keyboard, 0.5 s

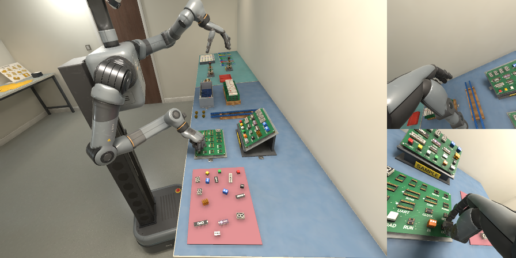R -48 609 717, 2 100 0, 90 -2 -44, 1, tips 17 33 123, 24 56 124, 6 45 63, -14 43 57. L 109 187 1020, 0 100 0, -98 0 -22, 96, tips 17 13 122, 29 -106 123, 6 -107 125, -18 -107 121. Base. Camera 1509, -7 56 83, 99 12 0

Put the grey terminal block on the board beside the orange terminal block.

R> f7 s1 q1 j1 x1
